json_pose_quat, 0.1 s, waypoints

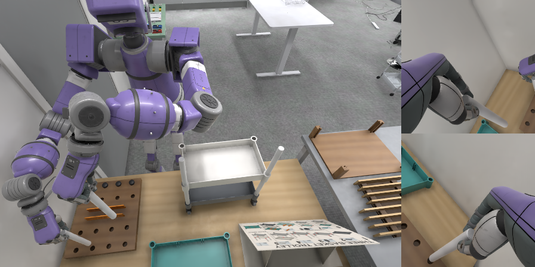R 618 -192 239, 0 0 -100, 86 51 0, 6, tips 15 30 124, 16 58 126, 6 45 63, -10 43 56. L 577 0 524, 0 0 -100, -93 37 0, 6, tips 16 -31 124, 16 -59 126, 7 -45 63, -10 -43 56. Base. Camera 749 289 989, -63 -4 -77, -6 100 0
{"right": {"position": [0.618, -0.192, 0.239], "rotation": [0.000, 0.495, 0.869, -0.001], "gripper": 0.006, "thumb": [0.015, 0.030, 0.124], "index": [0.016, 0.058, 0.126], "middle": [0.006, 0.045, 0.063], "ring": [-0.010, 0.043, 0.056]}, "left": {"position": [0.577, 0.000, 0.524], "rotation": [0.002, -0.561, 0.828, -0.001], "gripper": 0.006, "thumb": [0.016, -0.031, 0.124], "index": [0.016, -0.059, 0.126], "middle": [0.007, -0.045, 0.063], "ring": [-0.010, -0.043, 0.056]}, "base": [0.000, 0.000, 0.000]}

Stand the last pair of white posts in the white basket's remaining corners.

{"right": {"position": [0.612, -0.189, 0.266], "rotation": [0.000, 0.498, 0.867, -0.001], "gripper": 0.000, "thumb": [0.017, 0.045, 0.119], "index": [0.019, 0.042, 0.120]}, "left": {"position": [0.543, 0.093, 0.543], "rotation": [-0.003, -0.429, 0.903, -0.001], "gripper": 0.000, "thumb": [0.018, -0.048, 0.119], "index": [0.019, -0.043, 0.120], "ring": [-0.010, -0.042, 0.056]}}
